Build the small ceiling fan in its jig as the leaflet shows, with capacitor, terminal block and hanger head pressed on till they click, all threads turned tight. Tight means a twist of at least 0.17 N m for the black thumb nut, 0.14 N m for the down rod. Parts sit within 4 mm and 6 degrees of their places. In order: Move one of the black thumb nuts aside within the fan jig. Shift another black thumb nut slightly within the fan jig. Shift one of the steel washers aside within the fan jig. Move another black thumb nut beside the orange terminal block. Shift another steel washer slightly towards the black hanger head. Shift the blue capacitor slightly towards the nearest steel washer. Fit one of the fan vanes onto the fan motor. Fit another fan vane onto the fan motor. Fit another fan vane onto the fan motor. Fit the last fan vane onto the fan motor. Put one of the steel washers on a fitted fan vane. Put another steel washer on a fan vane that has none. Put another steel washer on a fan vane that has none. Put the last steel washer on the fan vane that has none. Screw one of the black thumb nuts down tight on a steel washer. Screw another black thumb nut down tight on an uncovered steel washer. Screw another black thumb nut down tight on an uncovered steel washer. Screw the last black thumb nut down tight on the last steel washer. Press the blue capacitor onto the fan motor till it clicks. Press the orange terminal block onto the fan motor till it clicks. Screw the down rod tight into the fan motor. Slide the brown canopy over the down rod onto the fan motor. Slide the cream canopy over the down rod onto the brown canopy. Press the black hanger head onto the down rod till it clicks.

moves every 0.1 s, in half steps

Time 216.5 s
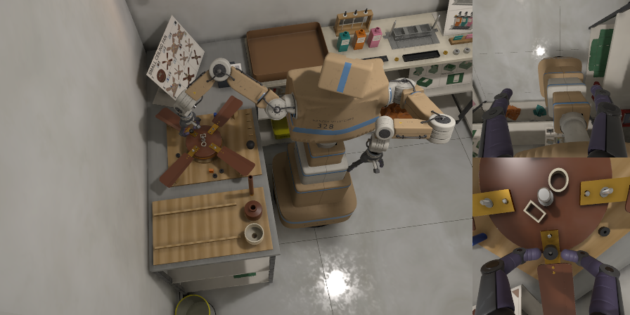C563 R416918503500600500437500422029t500477630i500522630e463820521 L621902438500600500401500488126t500575646i500426647e673824441

R502496501500382500500
R502498501500382500500
R503498503500382500500
R502496504500384500500
R500496503500382500500
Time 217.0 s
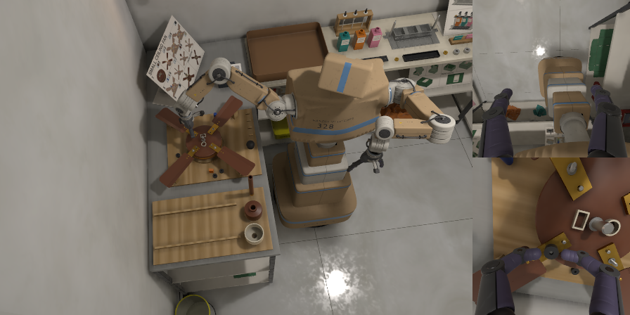C563 R416918503500600500540500408028t500477630i500522630e464815514 L621902438500600500401500488126t500575646i500426647e673824441

R502496501498382499500
R502498501497380500500
R503498503499380502500
R503496503500384503500
R502496501500382500500
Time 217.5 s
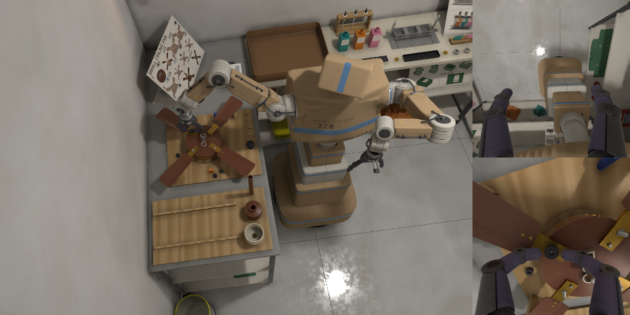C563 R416918503500600500600500494028t500477630i500522630e464811507 L621902438500600500401500488126t500575646i500426647e673824441

R502496501500380500500
R500496503499382502500
R502496504499382502500
R503498503500380500500
R503498503500382500500
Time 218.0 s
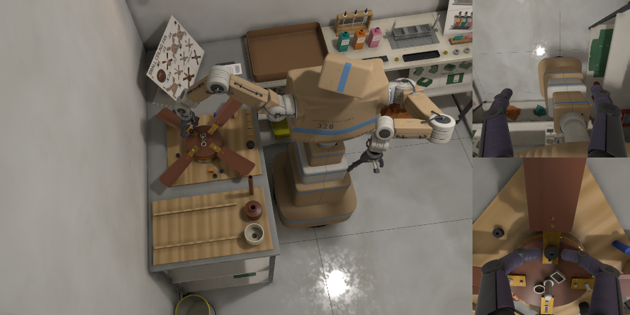C563 R416918503500600500550500587028t500477630i500522630e463810498 L621902438500600500401500488126t500575646i500426647e673824441

R502496501500382500500
R502496501500382500500
R503498503497384500500
R502498504497384500500
R500498503500380500500
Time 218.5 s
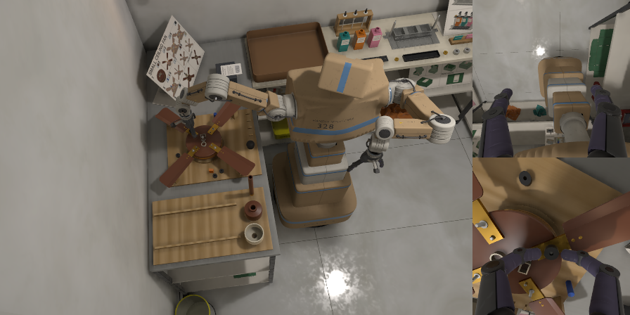C563 R416918503500600500446500584028t500477630i500522630e462811490 L621902438500600500401500488126t500575646i500426647e673824441

R502498501500388500500
R502500501499412502500
R502500504499442502500
R502498504500472500500
R502498501
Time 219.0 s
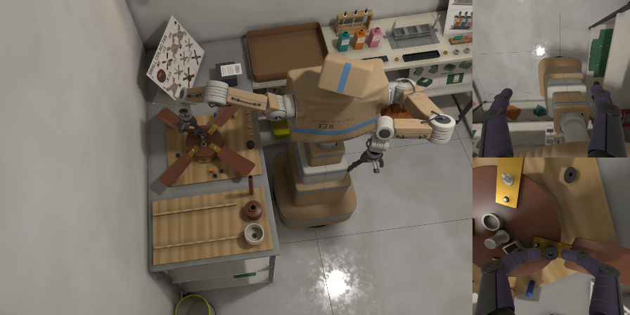C563 R416918503500600500408500539028t500477630i500522630e461813484 L621902438500600500401500488126t500575646i500426647e673824441

hold
hold
R502498501498504499500t500505500i500495500
R502498501498508499500
R503496503500516500500i500495500
R503496503500526500500t500499500i500495500
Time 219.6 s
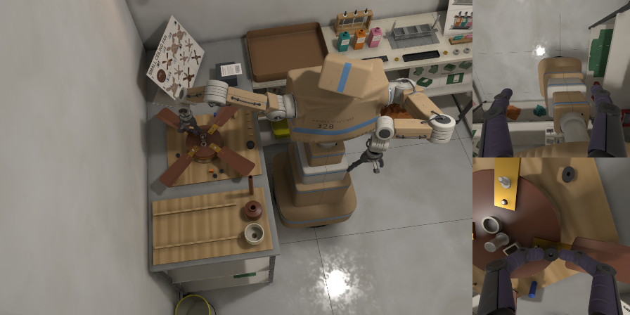C563 R416918503500600500411500545020t500481630i500518631e461813485 L621902438500600500401500488126t500575646i500426647e673824441

R502496501500548500500t500497500i500495500
R502498501500572500500t500503498i500492496
R503498503500594500500t500511494i500484490
R505496504500610500500t500515491i500478484
R504496501500616500500t500513493i500478485
